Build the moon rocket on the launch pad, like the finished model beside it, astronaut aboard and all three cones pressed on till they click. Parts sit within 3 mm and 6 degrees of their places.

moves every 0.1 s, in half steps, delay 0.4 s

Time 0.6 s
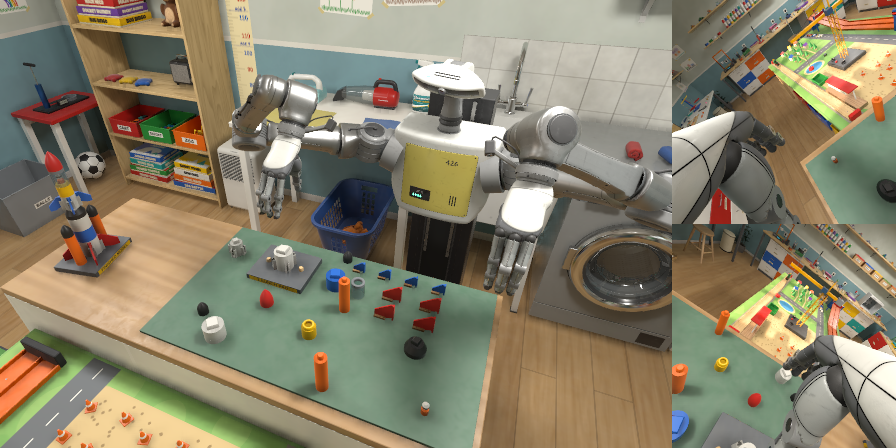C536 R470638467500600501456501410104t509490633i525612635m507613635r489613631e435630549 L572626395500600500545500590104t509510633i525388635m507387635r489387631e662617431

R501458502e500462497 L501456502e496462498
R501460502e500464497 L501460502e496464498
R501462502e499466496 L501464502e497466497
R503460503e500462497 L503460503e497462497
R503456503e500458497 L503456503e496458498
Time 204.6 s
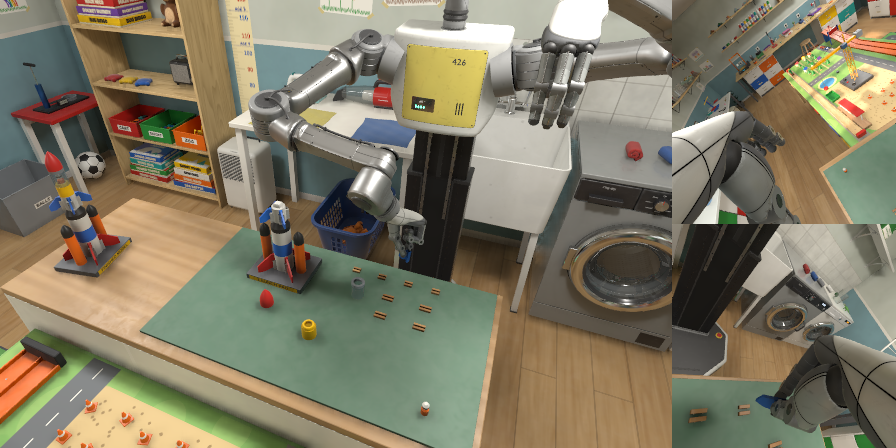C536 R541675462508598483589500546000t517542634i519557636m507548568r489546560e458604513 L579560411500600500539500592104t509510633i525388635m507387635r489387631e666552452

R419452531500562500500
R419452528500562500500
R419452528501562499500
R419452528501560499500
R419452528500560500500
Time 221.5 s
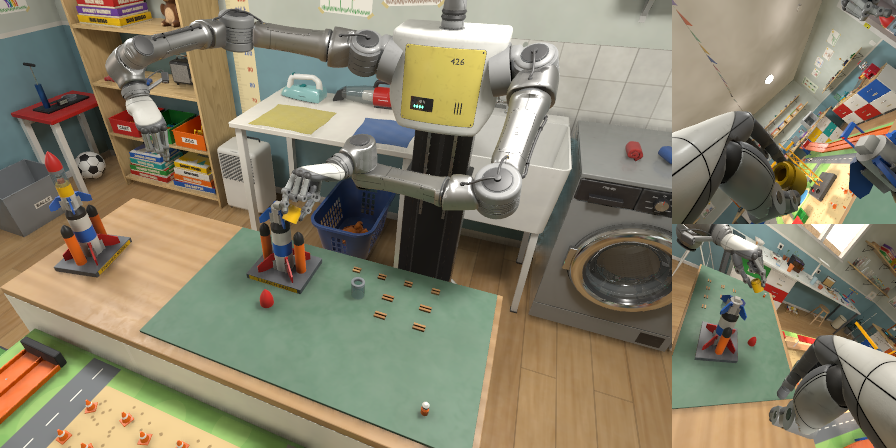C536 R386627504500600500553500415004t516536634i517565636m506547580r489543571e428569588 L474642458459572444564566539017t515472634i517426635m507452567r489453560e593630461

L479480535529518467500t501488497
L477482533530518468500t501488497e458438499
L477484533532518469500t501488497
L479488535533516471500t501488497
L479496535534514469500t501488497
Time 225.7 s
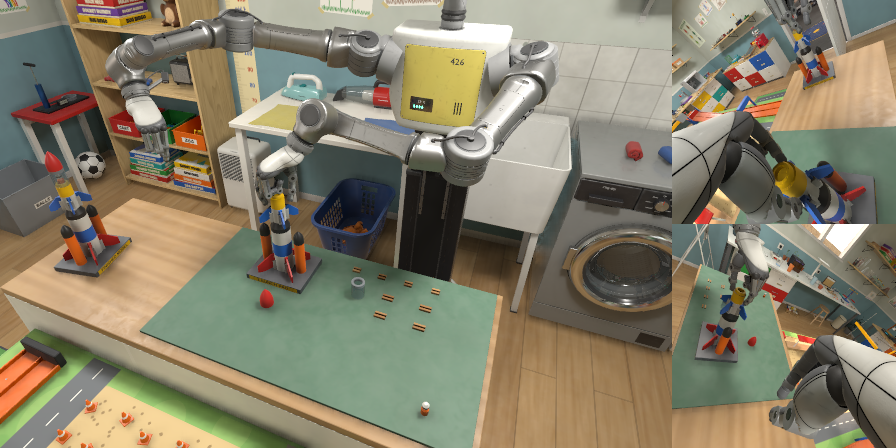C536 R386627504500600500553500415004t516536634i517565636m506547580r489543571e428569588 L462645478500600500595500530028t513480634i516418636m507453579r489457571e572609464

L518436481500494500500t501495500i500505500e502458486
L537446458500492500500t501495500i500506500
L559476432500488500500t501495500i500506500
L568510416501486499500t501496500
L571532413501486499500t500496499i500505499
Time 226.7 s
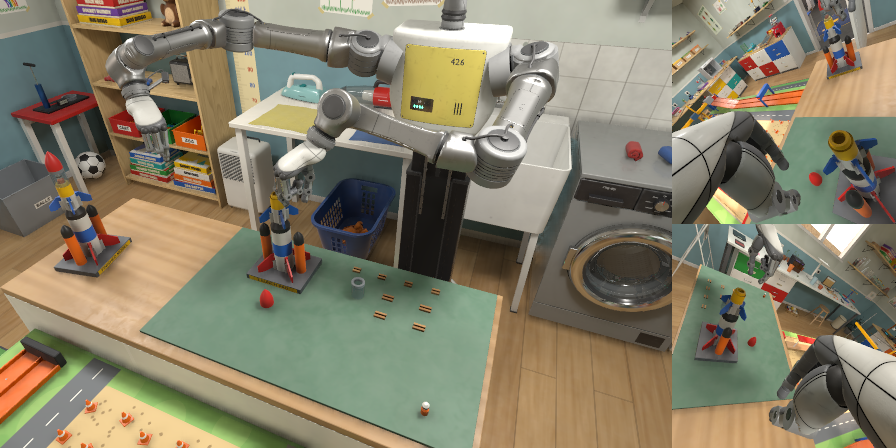C536 R386627504500600500553500415004t516536634i517565636m506547580r489543571e428569588 L477636458500600500591500541014t515471634i517429635m507453580r489457571e584605454

L567546417499488499500
L567546417500488500500
L567544417500486500500
L568544418500486500500
L567544420500486500500
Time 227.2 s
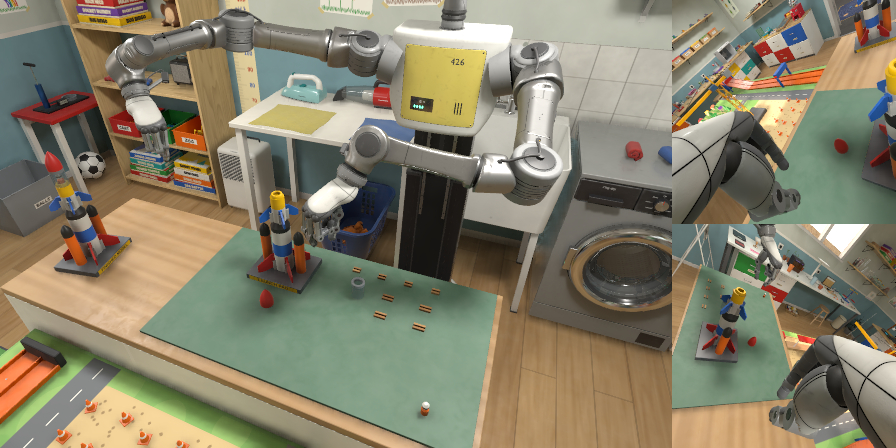C536 R386627504500600500553500415004t516536634i517565636m506547580r489543571e428569588 L493648437500600500586500552015t515471634i516427636m507453580r489457571e602612449

L567544417500486500500
L565544419499486501500
L567544420499486501500
L567544420499488499500e527506501
L568544418499488499500e523502499
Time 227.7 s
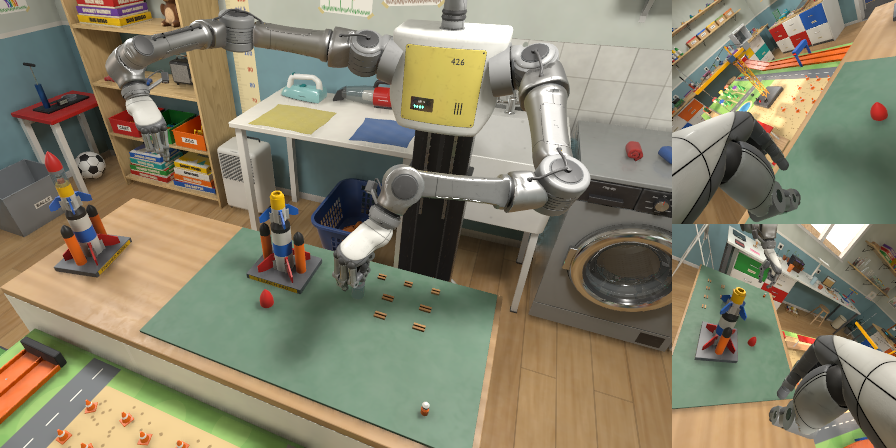C536 R386627504500600500553500415004t516536634i517565636m506547580r489543571e428569588 L510660415500600501579499561015t515471634i516427636m507453580r489457571e617618447

L565544419499486501500
L567546417499486501500
L565546419500486500500
L563552424500486500500
L557558430497486500500
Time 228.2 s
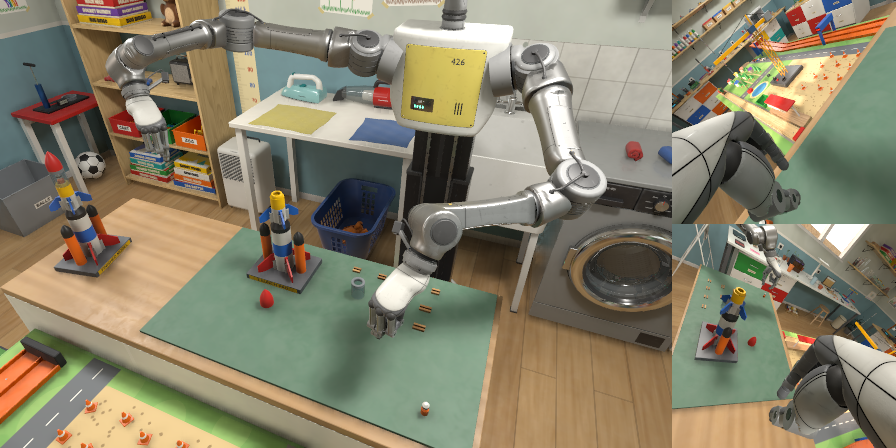C536 R386627504500600500553500415004t516536634i517565636m506547580r489543571e428569588 L526672394501600501571499570015t515471634i516427636m507453580r489457571e626621447

L546558448497490500500
L530552468
L514536488
L504516498
hold
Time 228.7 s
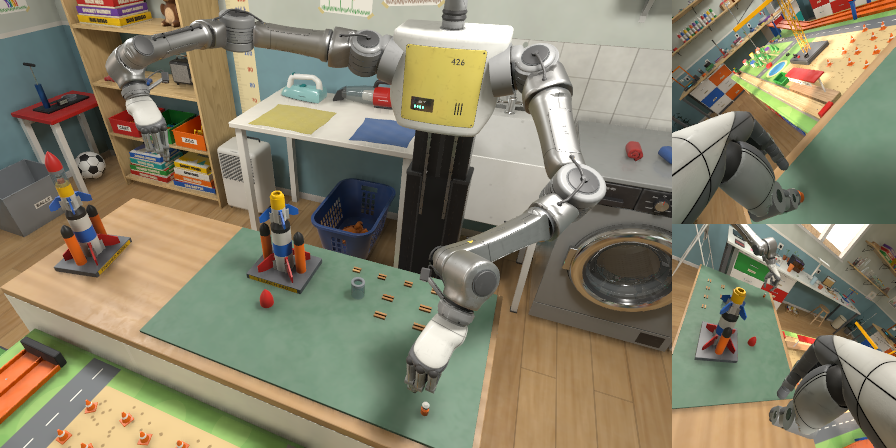C536 R386627504500600500553500415004t516536634i517565636m506547580r489543571e428569588 L541686374500600501562499578015t515471634i516427636m507453580r489457571e627624448

hold
hold
hold
L503506503
L503516503
L503524503
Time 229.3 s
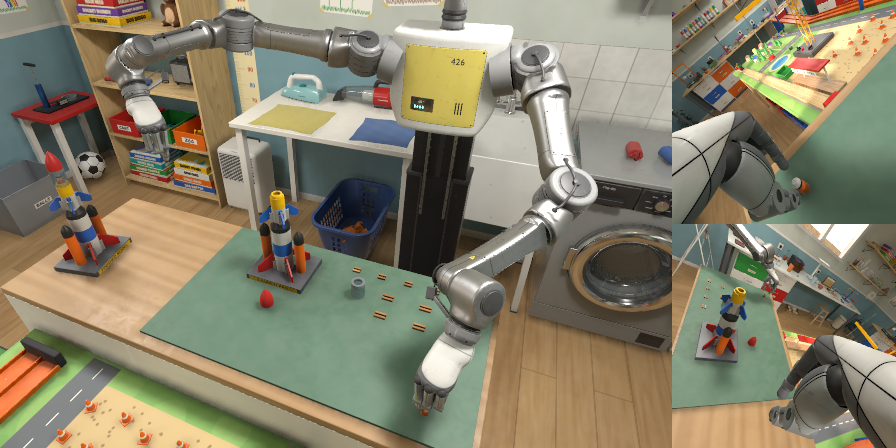C536 R386627504500600500553500415004t516536634i517565636m506547580r489543571e428569588 L544692370500600500562500579015t515471634i516427636m507453580r489457571e624627450

L501524501t501497500i500502500
L503520503t501494500i500505500
L504514501t501494500i500505500
L503506503t501495500i501506500
Lt501496500i501506500
Lt501496500i501506500
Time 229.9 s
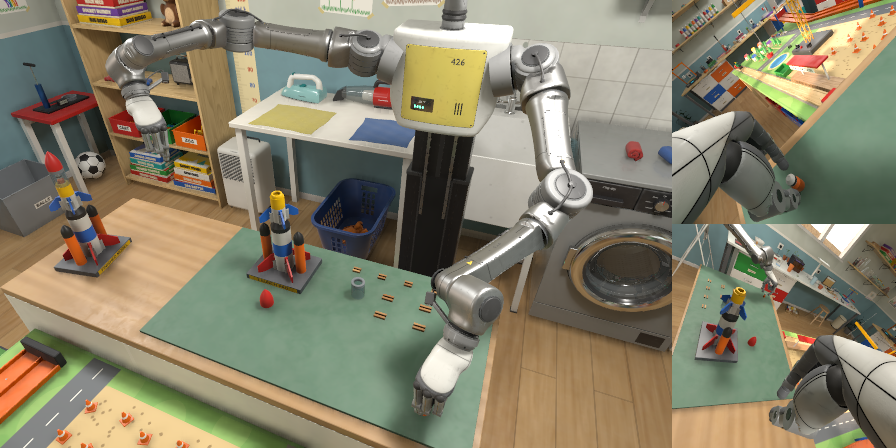C536 R386627504500600500553500415004t516536634i517565636m506547580r489543571e428569588 L544697370500600500562500579014t515471634i516428636m507453580r489457571e622629451

Lt501496500i500506500
Lt500497499i500504499r500500499
Lt501493498i501508497m500500497r500500497
Lt500493497i501507497
Lt501490497i501509497m500500496r500500497
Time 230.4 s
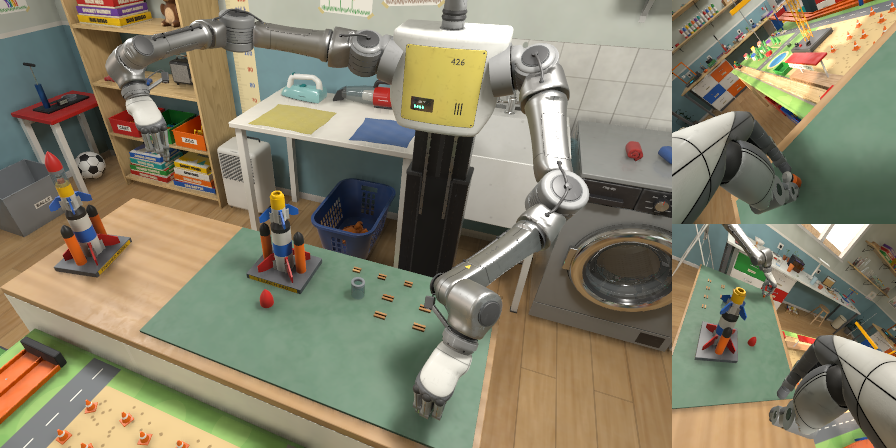C536 R386627504500600500553500415004t516536634i517565636m506547580r489543571e428569588 L544699370500600500562500579003t516464635i517435636m507453580r489457571e622630451

Lt501490498m500500497r500500497
Lt501491498m500500497r500500497
Lt501491498m500500497r500500497
hold
L503496503t500491498m500500497r500499498
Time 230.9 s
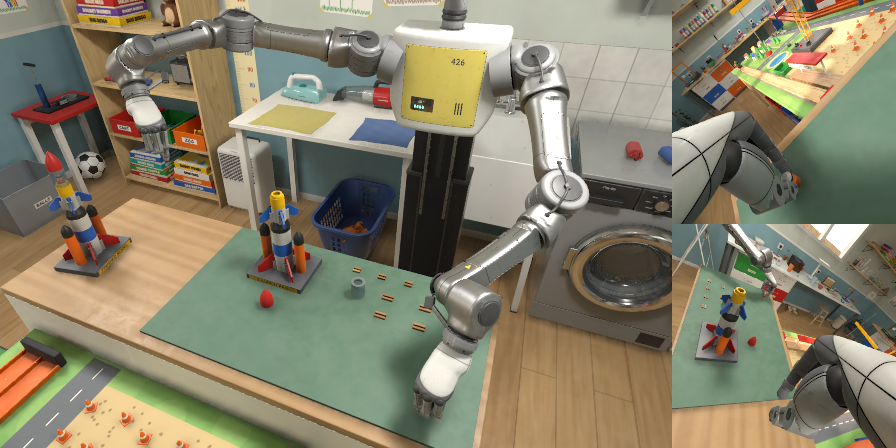C536 R386627504500600500553500415004t516536634i517565636m506547580r489543571e428569588 L544699370500600500562500579002t516463634i517437636m507453577r489457568e622630451

L503484503
L502468504t500491498m500499497r500499498
L492450517t500491497r500499498e514478488
L479436535500502500500t500491497
L461432556500504500500t500491497
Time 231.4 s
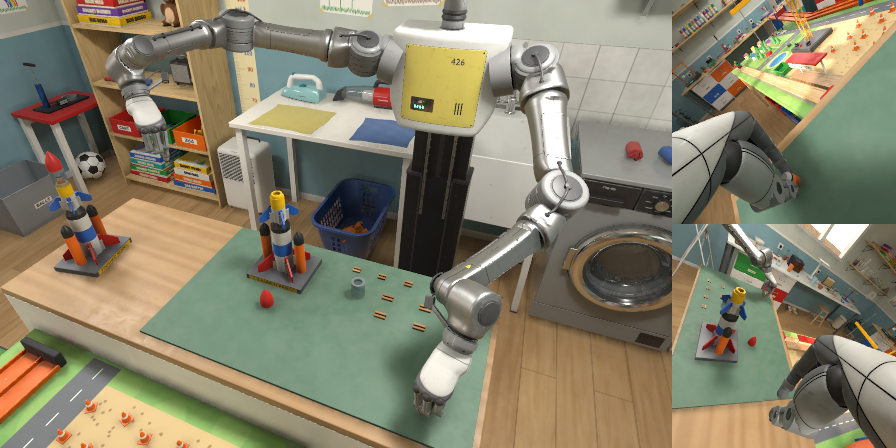C536 R386627504500600500553500415004t516536634i517565636m506547580r489543571e428569588 L544699370500600500562500579002t516463635i517437636m507453572r489456564e622630451

L449434572501506501500t500491497r500499500
L442442580501506501500t500491498
L439444583500506500500t500492498
L439448586501506499500t500491498
L441450584501506499500t500491497e470486497
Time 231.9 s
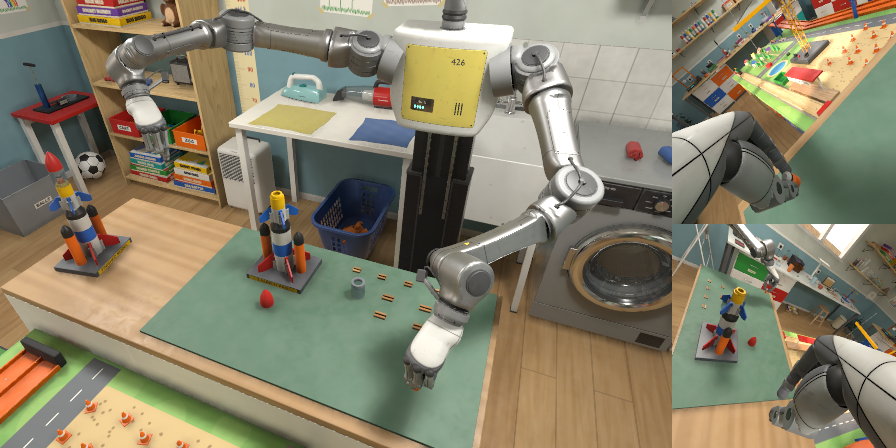C536 R386627504500600500553500415004t516536634i517565636m506547580r489543571e428569588 L538685379500600500563500578002t516462635i517437636m507452570r489455562e627626449

L439450583501508501500t500491497
L440448581500508500500t500491497
L441448584t500491498
L439448586503506500500t500491498
L439448583501506501500t500491498
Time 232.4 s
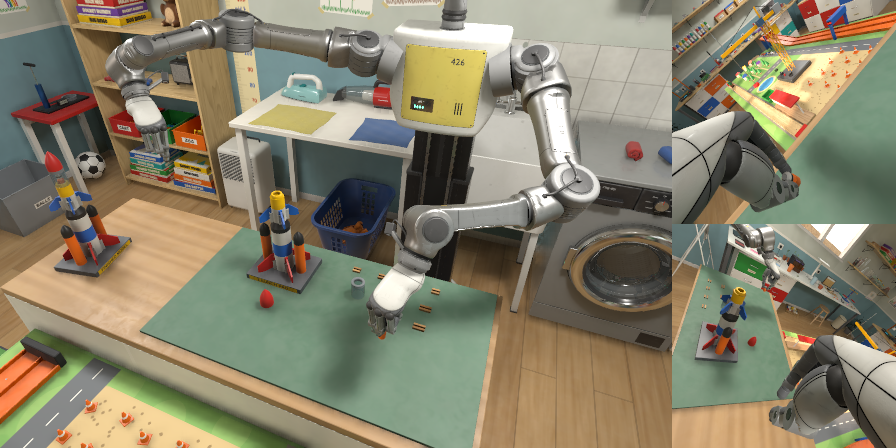C536 R386627504500600500553500415004t516536634i517565636m506547580r489543571e428569588 L522672400500600500567500574002t516462635i517437636m507452570r489454562e624624449

L439448583500506500500t500491497
L441448584500506500500t500491497e437476506
L441448584500506500500t500491497e435472508
L440448581500506500500t500491498
L441448584501506499500t500491498
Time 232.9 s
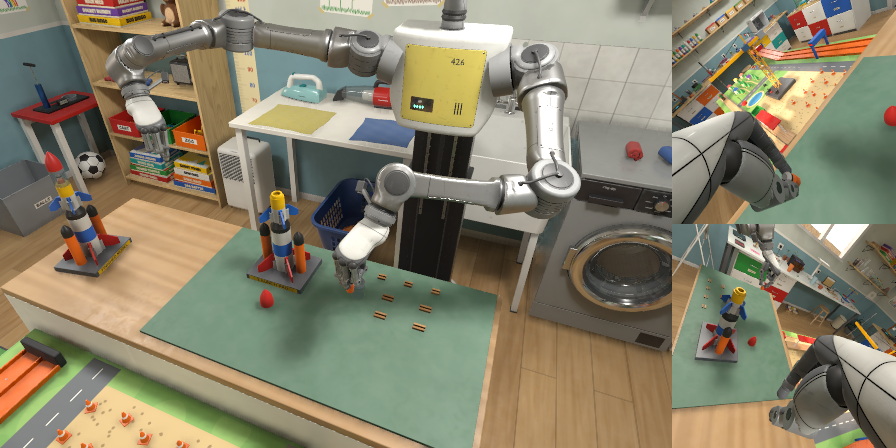C536 R386627504500600500553500415004t516536634i517565636m506547580r489543571e428569588 L505659421500600500571500571002t516463635i517437636m507452570r489454562e614622449

L441448584503506500500t500491498
L441448584501508501500t500491497
L440448581t500491497
L442448583500506500500t500491497e425460528
L441448584500506500500t500491497
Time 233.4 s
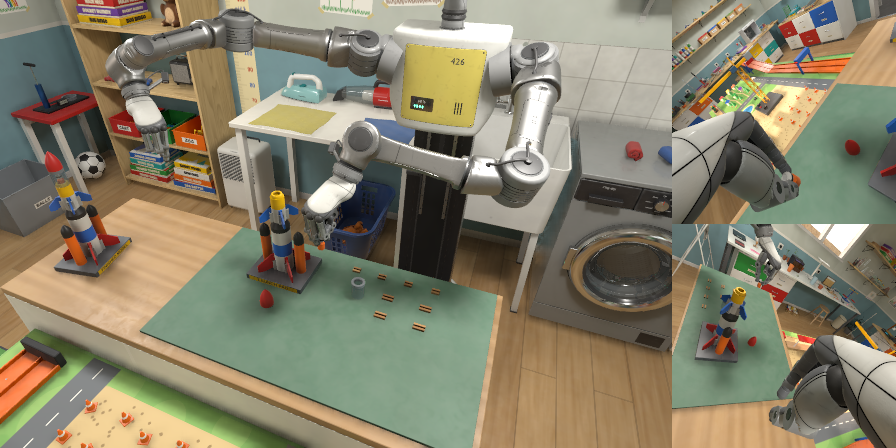C536 R386627504500600500553500415004t516536634i517565636m506547580r489543571e428569588 L489646442500600500574500567002t516463635i517437636m507452570r489454562e598616451

L441452584500506500500t499491498
L441460584499506501500t499491498
L445472580499506501500t499491498
L461496559t499491497
L479514535t499491497e472490521
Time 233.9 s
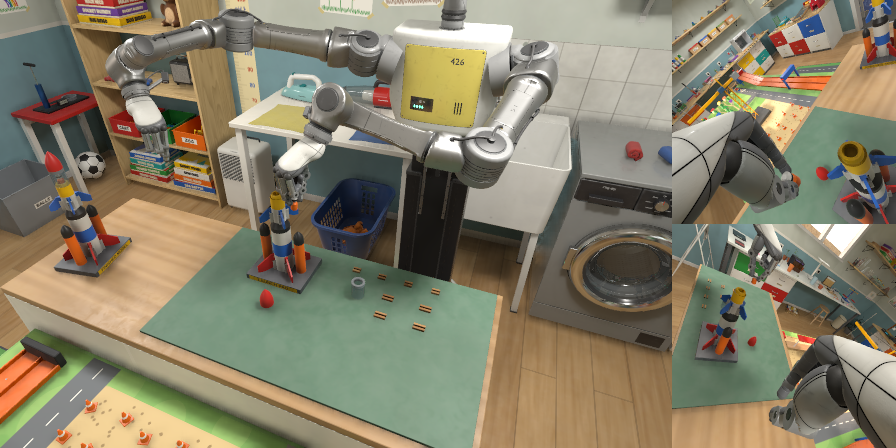C536 R386627504500600500553500415004t516536634i517565636m506547580r489543571e428569588 L473633463500600500578500563002t516462634i517437636m507452570r489454562e579607458

L493516513t499491497e492492506
Lt499491497e496492502
Lt499491497
Lt499491498
L503498503501500499500t499491498
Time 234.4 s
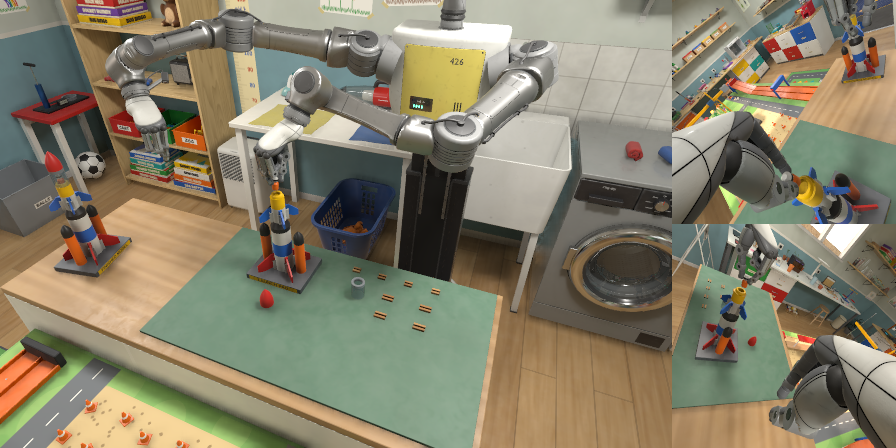C536 R386627504500600500553500415004t516536634i517565636m506547580r489543571e428569588 L462631478500600499580500560002t516463635i517437636m507452570r489454562e566603467

L501502501504500496500t499491498e493490504
L503506500510500493500t499491497e492482503
L504508498511500491500t499491497e489476503
L504506498510500490500t499491497e488480507
L504506498505500494500t499491497
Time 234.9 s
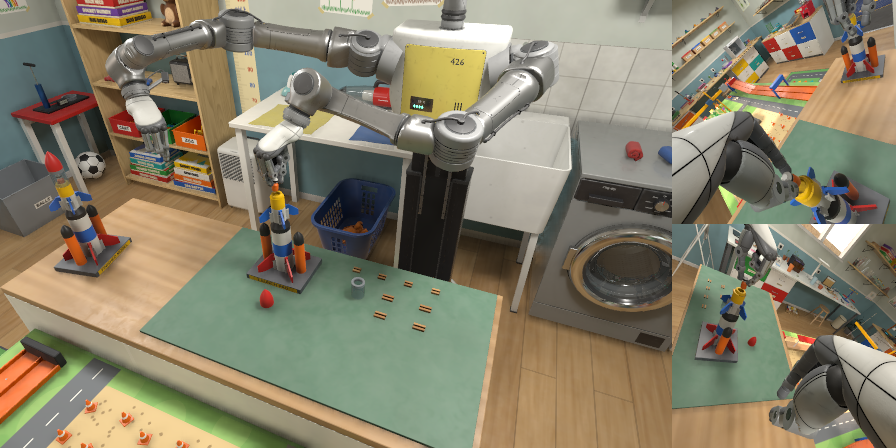C536 R386627504500600500553500415004t516536634i517565636m506547580r489543571e428569588 L462632478501600500580499560002t516463635i517437636m507452570r489454562e566602467

L504506501t499491498
L503508503t499491498
L503508503t499491498
L503508503t499491497
L504504501t499491497
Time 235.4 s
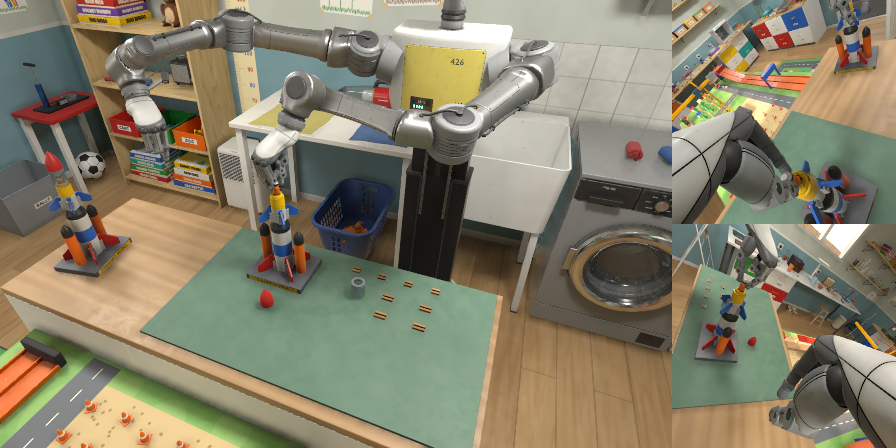C536 R386627504500600500553500415004t516536634i517565636m506547580r489543571e428569588 L462634478508599508579489560002t516463634i517437636m507452570r489454562e565598467

Lt499491497
L504498501t499491497
Lt499491497
Lt499491498
Lt499491498
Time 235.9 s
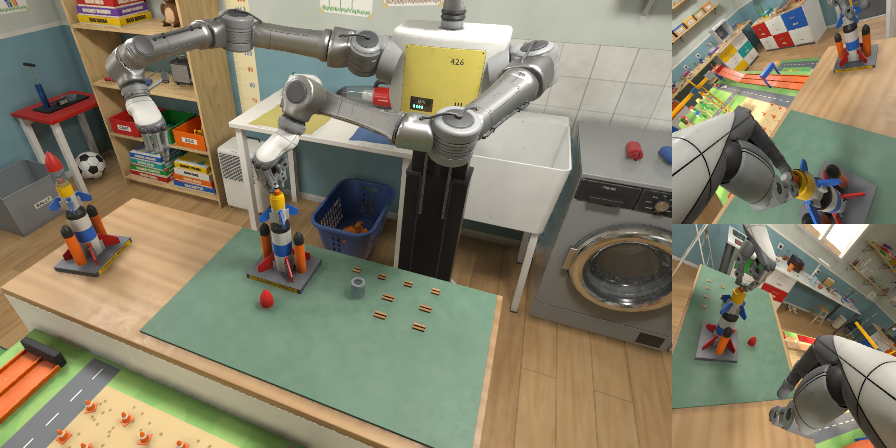C536 R386627504500600500553500415004t516536634i517565636m506547580r489543571e428569588 L462636478508599508579489560002t516462635i517437636m507452570r489454562e565599467

Lt499491498
Lt499491497
Lt499491497
Lt498491497
Lt498491497
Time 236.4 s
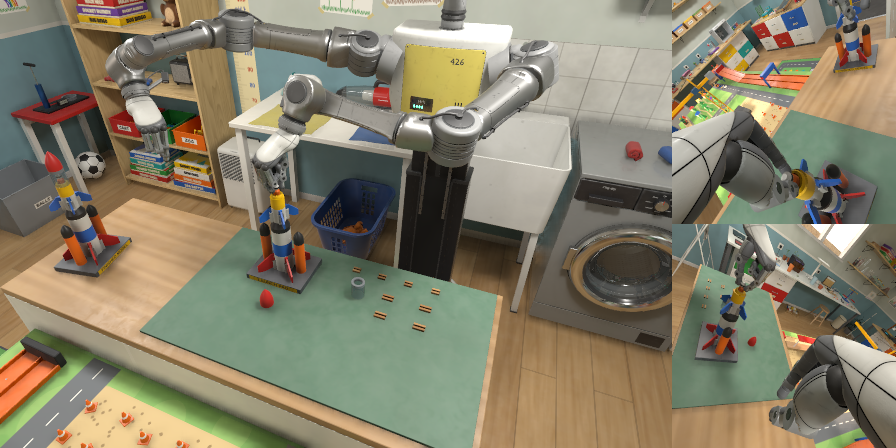C536 R386627504500600500553500415004t516536634i517565636m506547580r489543571e428569588 L462636478508599508579489560002t516463635i517437636m507452570r489454562e565599467

Lt498491497
Lt498491498
Lt498491498
Lt498491498
Lt498491497
Lt498491497
Lt498491497
